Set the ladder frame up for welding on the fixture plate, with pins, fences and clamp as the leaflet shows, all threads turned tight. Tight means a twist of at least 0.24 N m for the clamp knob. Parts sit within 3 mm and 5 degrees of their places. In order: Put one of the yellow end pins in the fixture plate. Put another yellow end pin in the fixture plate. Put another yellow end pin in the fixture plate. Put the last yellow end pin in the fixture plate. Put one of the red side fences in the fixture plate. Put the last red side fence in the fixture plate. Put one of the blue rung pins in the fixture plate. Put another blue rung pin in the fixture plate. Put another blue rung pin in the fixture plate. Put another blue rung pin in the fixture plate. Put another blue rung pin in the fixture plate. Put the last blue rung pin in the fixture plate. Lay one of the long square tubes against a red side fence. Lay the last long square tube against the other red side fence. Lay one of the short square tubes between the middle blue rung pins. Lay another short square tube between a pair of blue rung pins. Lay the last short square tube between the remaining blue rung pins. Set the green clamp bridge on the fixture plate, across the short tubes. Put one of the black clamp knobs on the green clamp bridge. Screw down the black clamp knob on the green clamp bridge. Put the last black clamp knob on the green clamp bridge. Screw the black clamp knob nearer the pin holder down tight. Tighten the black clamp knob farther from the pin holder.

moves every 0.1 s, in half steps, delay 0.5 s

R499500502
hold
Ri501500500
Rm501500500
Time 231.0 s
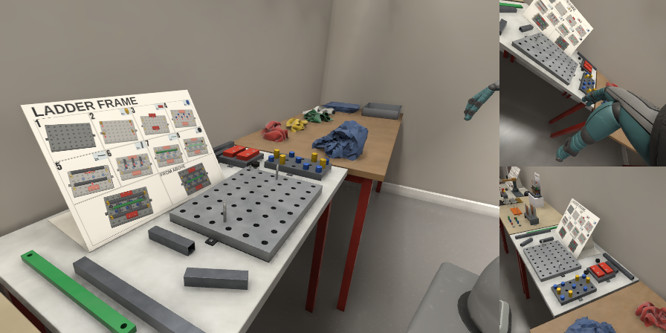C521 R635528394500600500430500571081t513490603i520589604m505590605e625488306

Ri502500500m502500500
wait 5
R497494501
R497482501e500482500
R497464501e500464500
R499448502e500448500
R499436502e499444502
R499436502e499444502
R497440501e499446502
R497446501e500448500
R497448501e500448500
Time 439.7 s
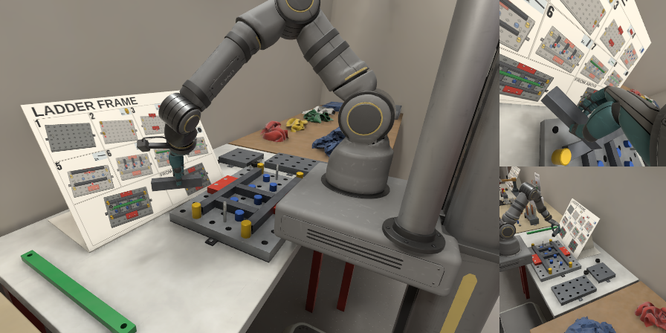C521 R456574405500600500470500595019t513523604i519555605m505555605e522477405

R517502557500452500500
R523502555500452500500
R526502552500452500500
R529500549500452500500
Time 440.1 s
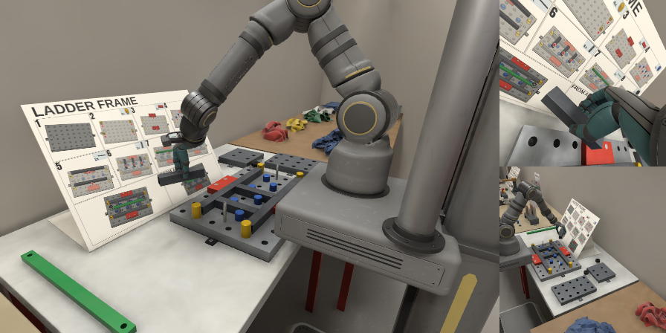C521 R457574417500600500444500583019t513523604i519555605m505555605e529473409

R532502546500452500500
R537502543498452499500
R543502539498452499500
R546502536498452499500
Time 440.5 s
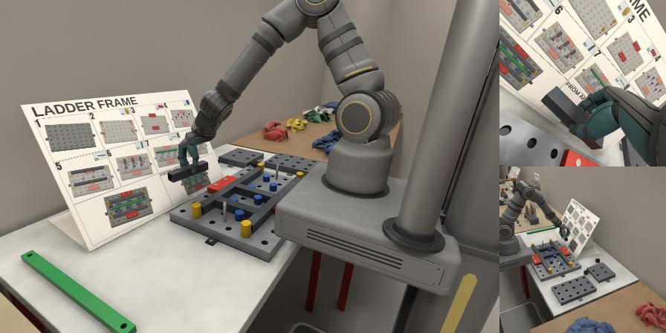C521 R459575427501600500422500563019t513523604i519555605m505555605e535471412

R548502532500452500500
R551502529500452500500
R556502527500452500500
R560502522498452499500
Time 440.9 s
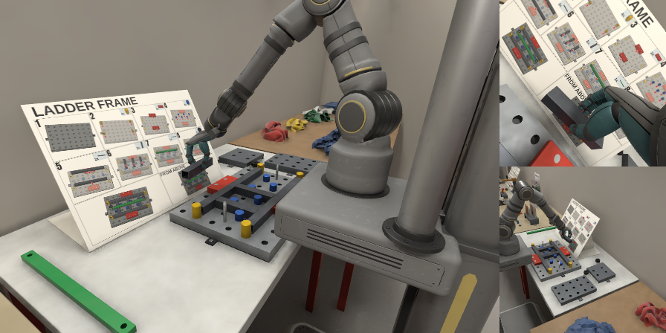C521 R464575435501600500407500538019t513523604i519555605m505555605e541470416

R563502519498452499500
R567504516498452499500
R570502513500452500500
R572502512500452500500
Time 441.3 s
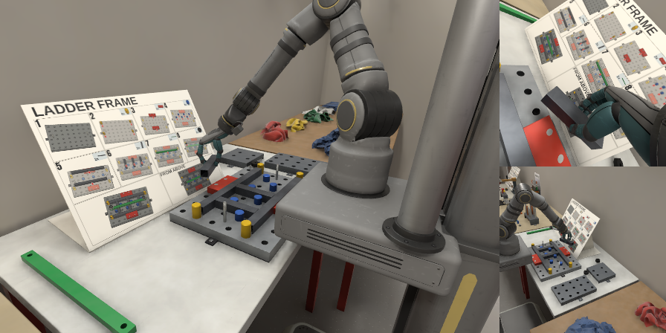C521 R473576441501600500400501510019t513523604i519555605m505555605e548471423

R572502512500452500500
R572502512498452499500
R572502512498452499500
R573502510499452497500
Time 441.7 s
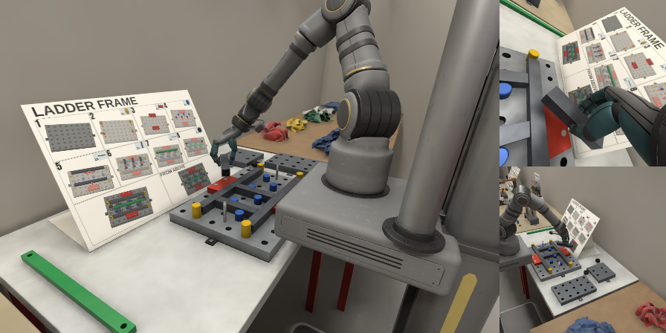C521 R483576444501600500402501481019t513523604i519555605m505555605e555472426

R572502512501452498500
R569504510501452498500
R564506511500454500500
R555514507498458499500
